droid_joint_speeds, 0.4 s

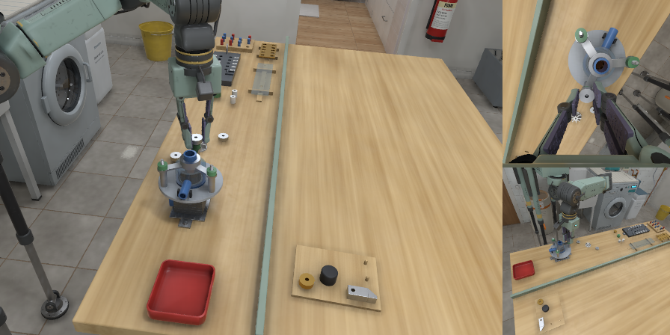R joints -32 112 77 104 65 96 6, 647 -189 987, 0 0 -100, -99 -16 0, 23. Torso joints 618. Camera 616 -852 1413, 17 78 -60, 98 -16 6

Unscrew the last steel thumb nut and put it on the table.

[0.00, 0.02, 0.01, -0.02, -0.02, 0.00, -2.16, 1.00, -0.005]
